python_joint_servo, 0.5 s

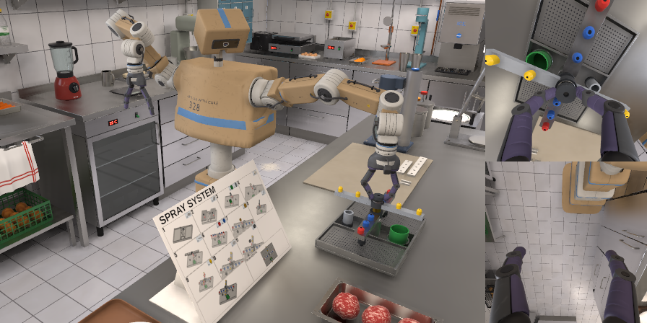R joints 150 27 -110 119 -71 49 92, 288 -192 289, 0 0 -100, 0 100 0, 126, tips 0 -74 146, 0 74 147. L joints -42 122 -72 42 61 58 -87, 198 765 152, 0 0 -100, 43 -90 0, 26, tips 0 22 145, 0 -21 146. Torso joints 550. Base. Camera 1407 1064 774, -76 -51 -40, -56 83 1
right.servo_j([2.611, 0.465, -1.912, 2.085, -1.236, 0.863, 1.611])
right.gripper.move(0.126)
right.move_thumb(0.000, -0.074, 0.146)
right.move_index(0.000, 0.074, 0.147)
left.servo_j([-0.741, 2.122, -1.263, 0.731, 1.072, 1.015, -1.511])
left.gripper.move(0.026)
left.move_thumb(0.000, 0.022, 0.145)
left.move_index(0.000, -0.021, 0.146)
torso.move(0.550)
base.move(0.000, 0.000, 0.000)

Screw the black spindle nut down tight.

right.servo_j([2.612, 0.465, -1.910, 2.088, -1.235, 0.863, 1.614])
left.servo_j([-0.774, 2.037, -1.235, 0.552, 1.229, 1.056, -1.870])
left.gripper.move(0.011)
left.move_thumb(0.000, -0.002, 0.135)
left.move_index(0.000, 0.012, 0.130)
